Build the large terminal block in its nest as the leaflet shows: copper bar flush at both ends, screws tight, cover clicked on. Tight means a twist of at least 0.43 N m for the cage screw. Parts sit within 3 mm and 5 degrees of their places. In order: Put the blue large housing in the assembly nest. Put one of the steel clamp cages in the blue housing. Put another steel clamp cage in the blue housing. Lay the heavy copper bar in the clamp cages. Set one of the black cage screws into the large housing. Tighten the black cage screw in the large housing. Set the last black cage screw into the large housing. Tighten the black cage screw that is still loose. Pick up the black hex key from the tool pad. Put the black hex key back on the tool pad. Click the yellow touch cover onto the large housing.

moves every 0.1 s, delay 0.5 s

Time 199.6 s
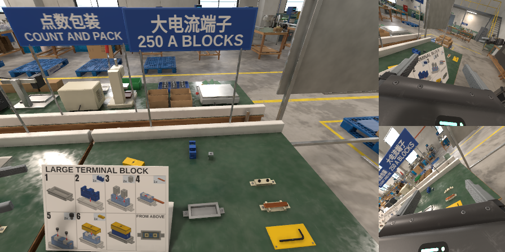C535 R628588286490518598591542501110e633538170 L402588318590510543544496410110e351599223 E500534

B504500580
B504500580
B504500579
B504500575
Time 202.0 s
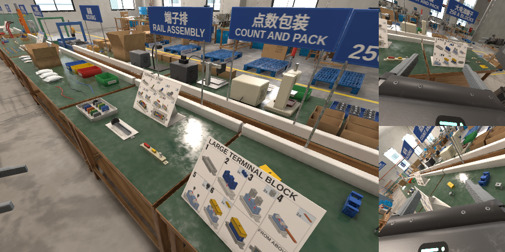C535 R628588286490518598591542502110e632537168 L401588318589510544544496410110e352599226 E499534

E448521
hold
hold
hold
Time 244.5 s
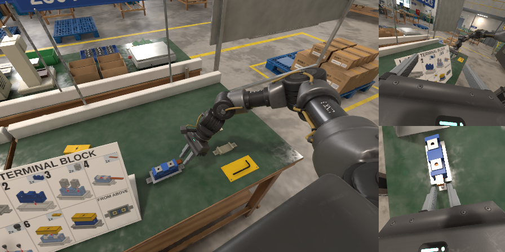C546 R497661356449582475455500590026e583572354 L371584262559510580581496442110e370595157 E471546

hold
hold
hold
hold
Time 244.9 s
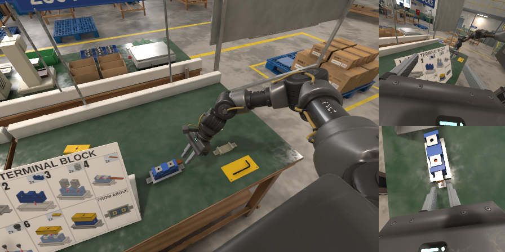C546 R498661357449582474455500589026e584572354 L371584262559510580581496442110e370595157 E471546

R499500500
R495500498
R491500495
R489500494
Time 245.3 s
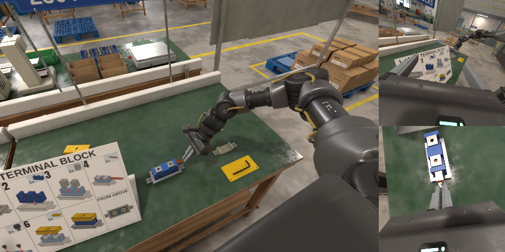C546 R498661357449582475455500590004e584572354 L371584262559510580581496442110e370595157 E471546

R489500494
R490500495
R491500495
R494500497
hold
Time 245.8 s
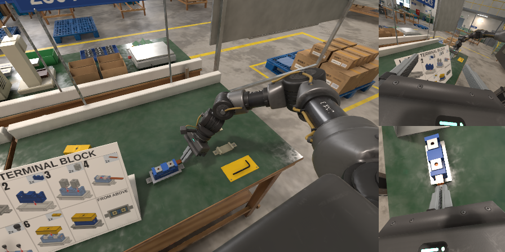C546 R494661355449582474455500589004e581572355 L371584262559510580581496442110e370595157 E471546

hold
hold
R509492506500501499521
R518486515500502497500
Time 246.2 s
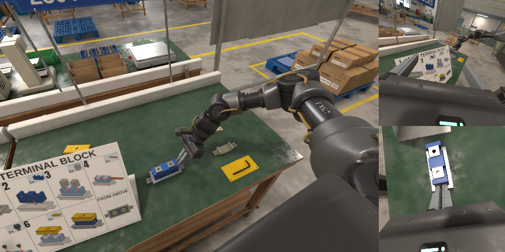C546 R491661353449582474455500589004e579573355 L371584262559510580581496442110e370595157 E471546

R526489531501506490500
R531495545502511483500
R534498553502514480500
R535499556503515479500
R536498556504515479500
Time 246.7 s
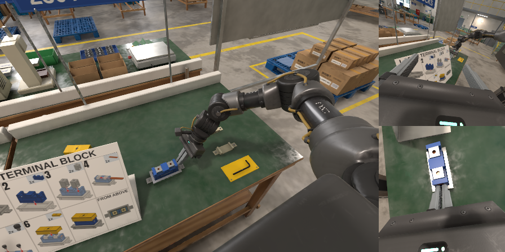C546 R493659355450583475456500590011e582570355 L371584262559510580581496442110e371595157 E471546

R536497555506516480500
R534498552507516481500
R530500547507514483500
R521506533505509488500
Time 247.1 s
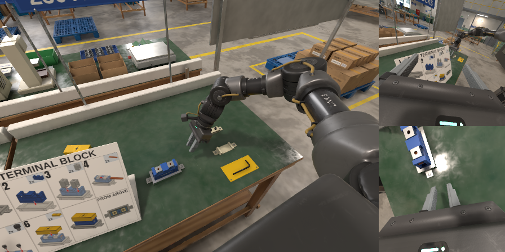C546 R507657374467593484473507596025e576563357 L371584262559510580581496442110e370595157 E471546

R511512518503505494500
R505510507
R502504502501500499500
hold
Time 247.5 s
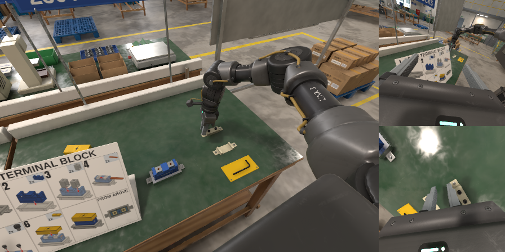C546 R522656397492600496497504600025e563560360 L371584263559510580581496442110e370595157 E471546

hold
hold
hold
R503509500
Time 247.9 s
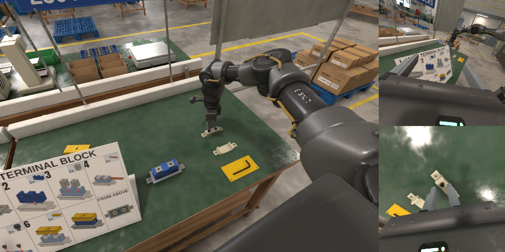C546 R526659404499600500504500600025e559562359 L371584262559510580581496442110e370595157 E471546

R505517499
R503520499
R501517500
R500511500
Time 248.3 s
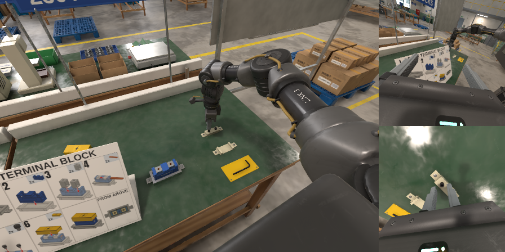C546 R526659404500600500504500600025e559562360 L371584262559510580581496442110e370595157 E471546

R500506500
hold
hold
R501500500500500500475
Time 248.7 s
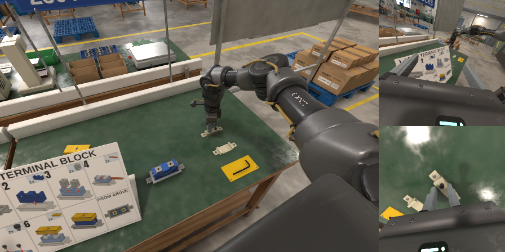C546 R527666404500600500504500600025e557567359 L371584262559510580581496442110e370595157 E471546

hold
hold
hold
hold
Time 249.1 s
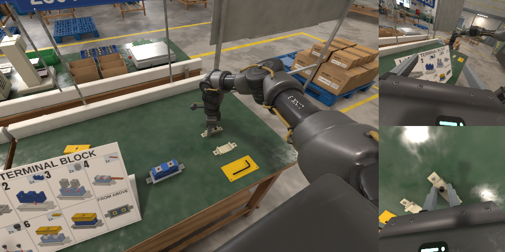C546 R527668404500600500504500600025e557568359 L371584263559510580581496442110e370595157 E471546

hold
hold
hold
R500488500
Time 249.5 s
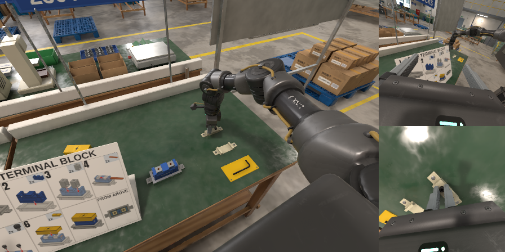C546 R527668404500600500504500600011e557568359 L371584262559510580581496442110e370595157 E471546

R499477499
R494472494
R488473485500499500500
R476477474500498500500
R467482464499497499500e496486501
R461487458499496499500e488488501
R459491455499496500500
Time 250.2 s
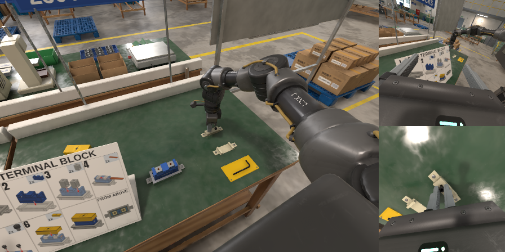C546 R527662404500600500504500600011e560563359 L371584262559510580581496442110e370595157 E471546

R460494456499496500500
R460495456500496500500
R459497455500496500500
R458498455499496500500
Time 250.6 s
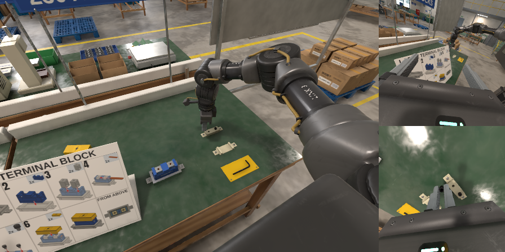C546 R515653391500600500500500600011e559556360 L371584262559510580581496441110e370595157 E471546

R459498456499496500500
R459498455500496500500e460500493
R463499459500496500500e458491491
R467500463499497500500e461493490
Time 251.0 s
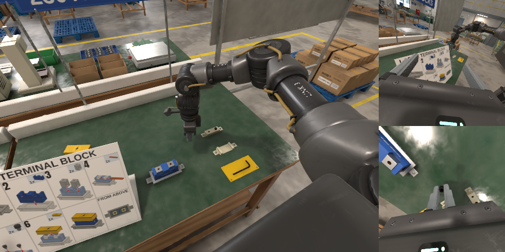C546 R498650372501600501494499600011e549556360 L371584262559510580581496442110e370595157 E471546

R477505474499498501500e473501493
R487510486500499501500e485507495
R496508496e494506498
R500504499e498504500
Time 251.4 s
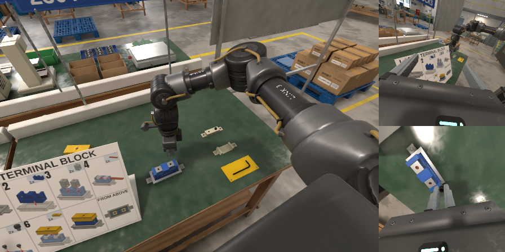C546 R480649353501600500488500599011e532555357 L371584262559510580581496442110e370595157 E471546

Le500501500
hold
hold
hold
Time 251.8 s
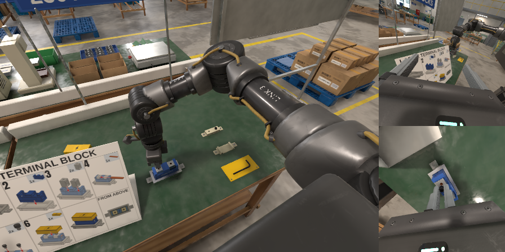C546 R471652343501600500486500599011e524557355 L371584263559510580581496441110e371595158 E471546

hold
hold
hold
R501500501
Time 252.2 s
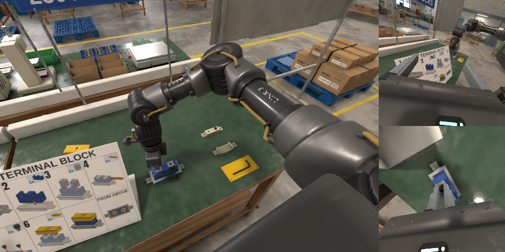C546 R471652343500600500486500599011e524557354 L371584263559510580581496442110e370595157 E471546

R502502502
R502504502
R502504501
R501503500
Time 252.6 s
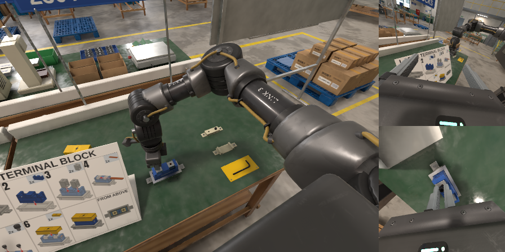C546 R471652343500600500486500599011e524556354 L371584262559510580581496442110e370595157 E471546

R500503500
R500503500
hold
hold
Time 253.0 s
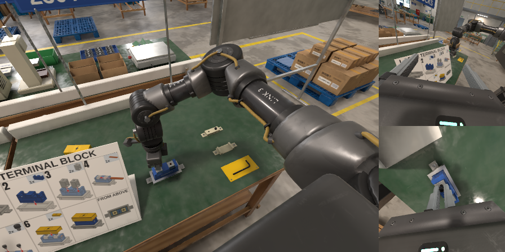C546 R472654344500600500486500599011e525557354 L371584262559510580581496442110e370595157 E471546

R500501500500524500500
R500501500500549500500
R500501500500559500500e502508500
R500501500500560500500e502503500
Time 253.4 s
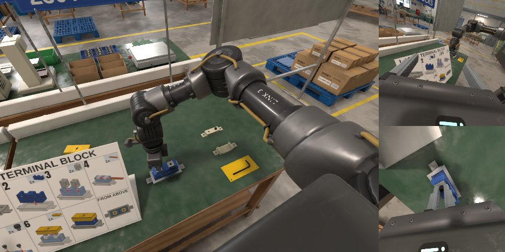C546 R472655344500600500486500599011e525558355 L371584263559510580581496442110e370595157 E471546

R500501500500561500500e501501500
R500501500500560500500e500502500
R500501500500560500500e500500500
R500501501500560500500e500499500
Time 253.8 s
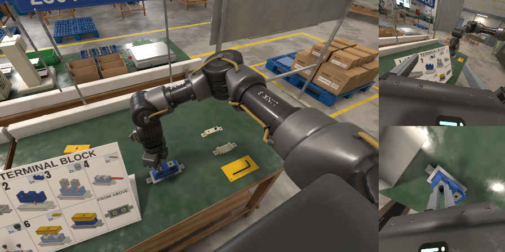C546 R472655344500600500542500591011e526561355 L371584263559510580581496442110e370595157 E471546

R500501501500561500500
R501501501500560500500e500501500
R501501501500560500500e500499500
R501501501500559500500e498498500
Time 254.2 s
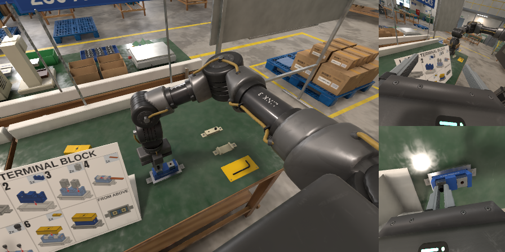C546 R472655344500600500597500524011e526561355 L371584263559510580581496442110e370595157 E471546

R501501501500560500500
R501501501500560500500e499500500
R501501501500559500500e499498500
R501501500500560499500e497497499
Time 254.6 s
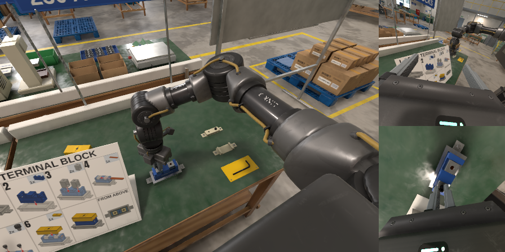C546 R472655344500600500579500438011e526562355 L371585263559510580581496442110e371595157 E471546

R501501500500560499500e498501499
R501501501500555500500
R501500501500534500500
R501501501500512500500
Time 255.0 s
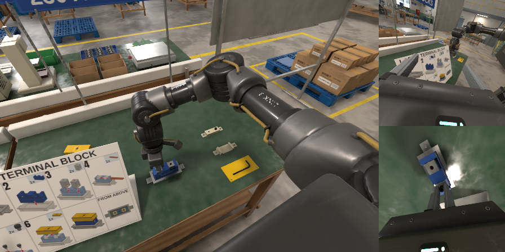C546 R471655344499600500501500400011e526561355 L371584263559510580581496442110e370595157 E471546

hold
hold
R501501500500500500510
R501500500500500500508
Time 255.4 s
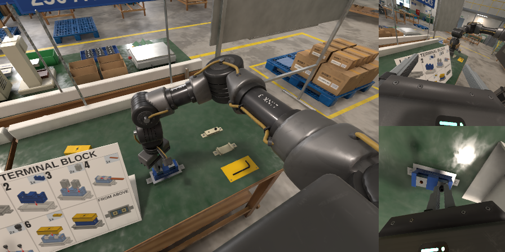C546 R472656344500600500433500426011e526564355 L371585263559510580581496442110e371595157 E471546

hold
hold
R500500500500495500500
R500500500500475500500
R500500500500453500500e495488500
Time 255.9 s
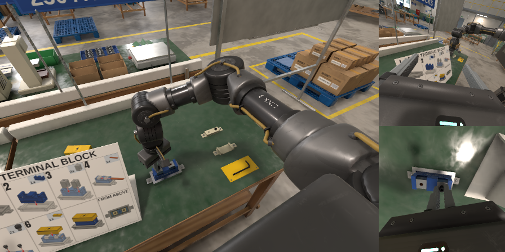C546 R472656344500600500431500427012e527564355 L371585263559510580581496442110e371595157 E471546

R500500500500442500500
R500499500501441500500
R500499500500441500500
R500500500500441500500e494485498 Le500499500
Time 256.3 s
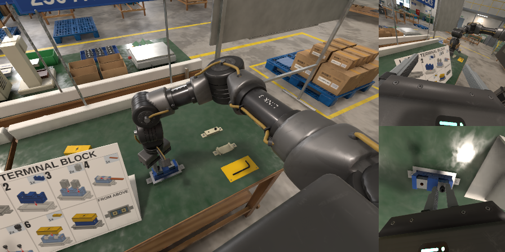C546 R472656344500600500444500417019e526563355 L371585262559510580581496442110e370595157 E471546

R500500500500440501500
R500500500500440500500
R501500500500440500500e494486498
R500499500500440500500
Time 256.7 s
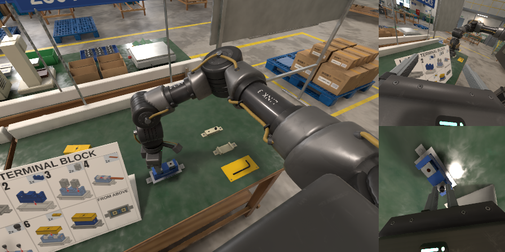C546 R472655344500600500528500404019e524557354 L371584263559510580581496442110e370595157 E471546

R500499500500439500500
R500500499500440500500
R500500500500440501500e497494498
R501500500500441500500e500498500
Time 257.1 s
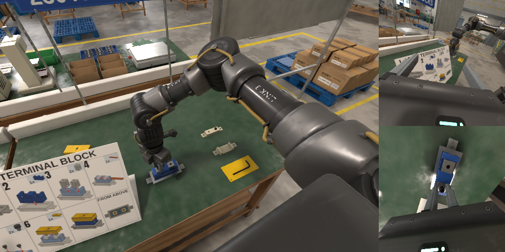C546 R472656344500600500592500461019e522552353 L371585262559510580581496442110e370595157 E471546

R501500501500441500500e500499500
R500500500500440500500e500502500
R500500500500440500500
R500499500500444500481e500501500
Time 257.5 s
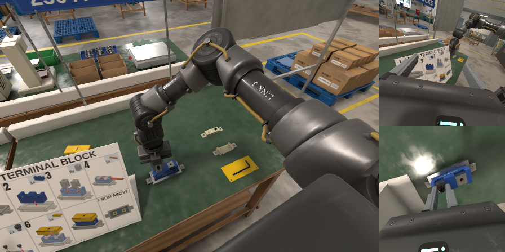C546 R472655344500600500587500549019e519547352 L371585263559510580581496442110e371595157 E471546

R500499500500464500500
hold
hold
R501501500500504500500
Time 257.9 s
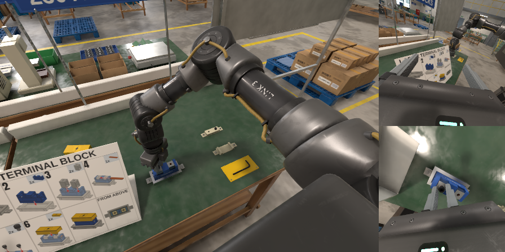C546 R472655344500600500517500599019e518546352 L371584262559510580581496442110e370595157 E471546

R501501500500525500500
R501501500500548500500
R501501500500558500500
R501501501500560500500
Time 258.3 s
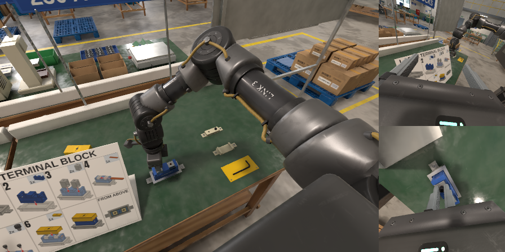C546 R472655344500600500485500599011e519547352 L371585263559510580581496442110e370595157 E471546

R501501500500561500500
R500501500500561500500
R500501501500560500500e504512501
R500501500500560500500
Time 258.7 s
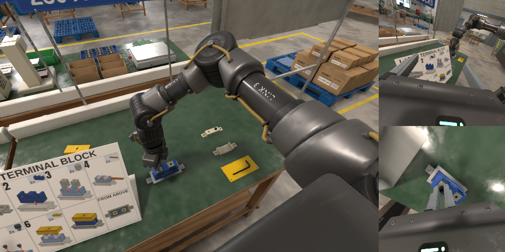C546 R472655344500600500542500591011e522551353 L371585262559510580581496442110e370595157 E471546

R501501500500560500500
R501501500500560500500
R501501500499560500500e502504501
R501501500500560500500e498501500
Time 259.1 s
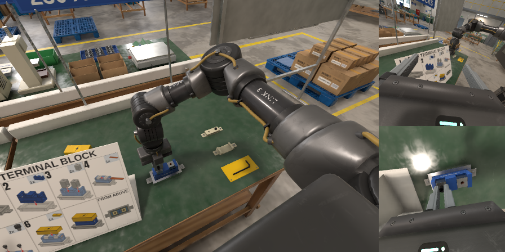C546 R472656344500600500597500523011e524558354 L371585263559510580581496442110e370595157 E471546

R501501500500560499500e497499499
R500501500500560499500e499499499
R501501500500560500500e500499500
R501501500500560500500e499499500
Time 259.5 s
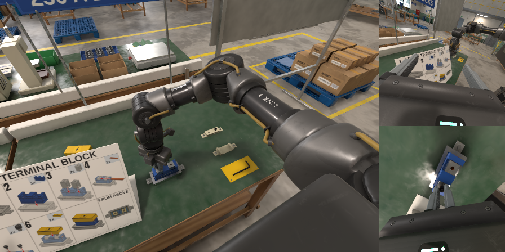C546 R472655344499600500579501439011e526562355 L371585263559510580581496442110e370595157 E471546

R501501500499560500500
R501501500500556500500e501502500
R501501500500536500500
hold
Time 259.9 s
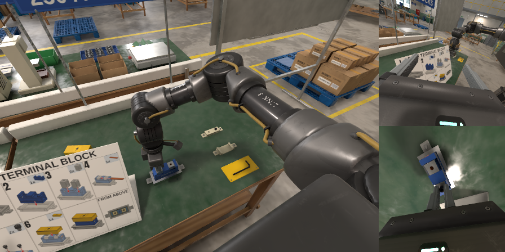C546 R472655344500600501501501400011e526561355 L371584263559510580581496442110e370595157 E471546

hold
R500501501500500500500
R500500500
hold
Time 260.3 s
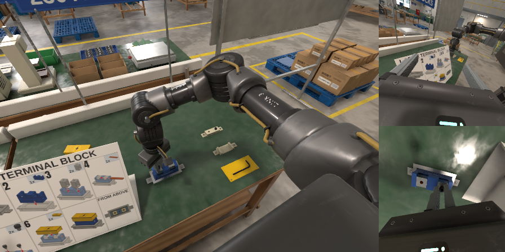C546 R472655344500600501433500426011e526562355 L371584263559510580581496442110e370595157 E471546

hold
hold
R500500500500500500510
R500500500500500500507
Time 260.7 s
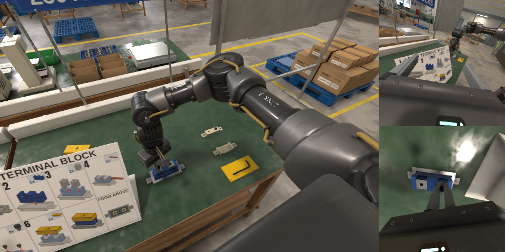C546 R472655344500600500431500427011e526562355 L371584263559510580581496442110e370595158 E471546

hold
hold
R500500500500498500500
R501500500500480500500
R501500501500456500500
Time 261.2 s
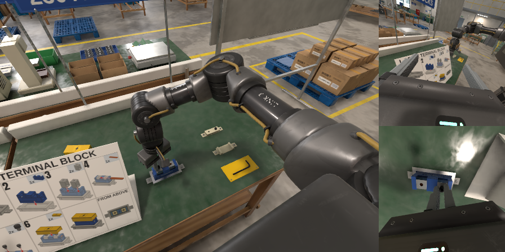C546 R472655344500600500431500427021e526562355 L371584263559510580581496442110e370595157 E471546

R500500501500443500500e494486499
R500500500500440500500
R500500500500441500500
R500501499500440500500
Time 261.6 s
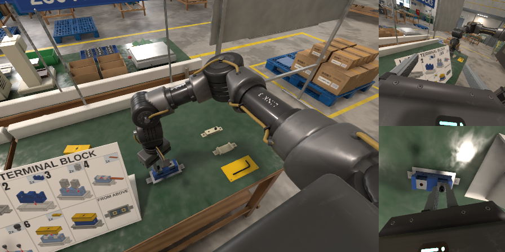C546 R472655344500600500435500424018e526561355 L371584262559510580581496442110e370595157 E471546

R500499500500440500500e493485499
R501499500500441500500
R500499500500440500500
R500500500500440500500e493486497
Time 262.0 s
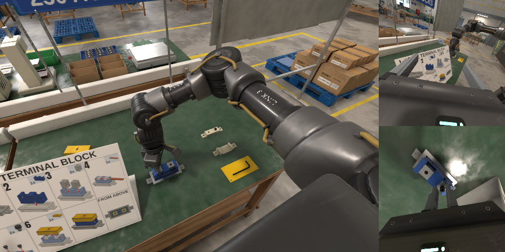C546 R472656344500600500512500401018e524557354 L371585263559510580581496442110e371595157 E471546

R500500500500440500500
R500500500500440500500e496493498
R500500499500440500500
R501500500500440500500e500499500
